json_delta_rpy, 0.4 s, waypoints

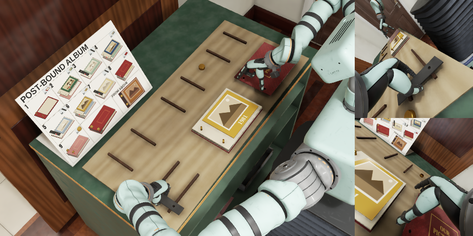R 411 -143 78, 0 24 -97, 100 0 0, 57, tips 13 -8 104, 13 87 105, 6 36 62. L 410 369 26, 0 0 -100, 1 100 0, 12, tips 13 -23 104, 12 -58 105, 5 -37 59. Base. Camera -5 711 1226, 38 -42 -82, -80 -60 -6

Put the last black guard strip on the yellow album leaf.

{"right": {"thumb": {"thumb_x": 0.4, "thumb_y": 0.3, "thumb_z": 0.5}, "index": {"index_x": 0.1, "index_y": 0.2, "index_z": 0.1}, "middle": {"middle_x": 0.0, "middle_y": 0.0, "middle_z": -0.1}}, "left": {"position": {"x": 0.2, "y": -23.1, "z": 27.0}, "grip": 0.00, "thumb": {"thumb_x": 0.8, "thumb_y": -10.2, "thumb_z": -2.3}, "index": {"index_x": 1.2, "index_y": 10.5, "index_z": -2.1}, "middle": {"middle_x": 0.0, "middle_y": -0.1, "middle_z": -3.9}}, "base": {"forward": 0.1, "left": 0.0, "turn_left": 0.0}}
